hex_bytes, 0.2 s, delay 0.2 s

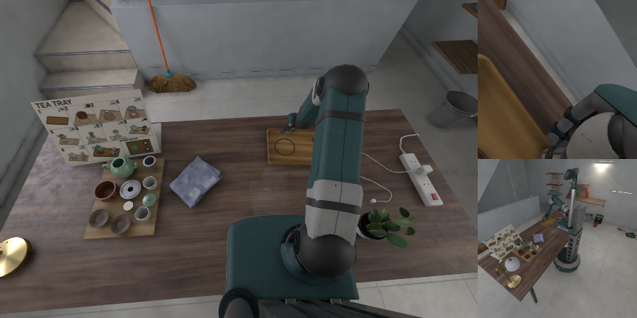R 272 825 650, 18 98 1, -7 0 100, 1, tips 15 42 124, 21 58 125, 4 57 125. Base. Head 0 60. Camera 848, 0 87 50, 100 0 0

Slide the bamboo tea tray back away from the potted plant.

80380C8048088017F1FFF800800800800800800800800800800800800800800
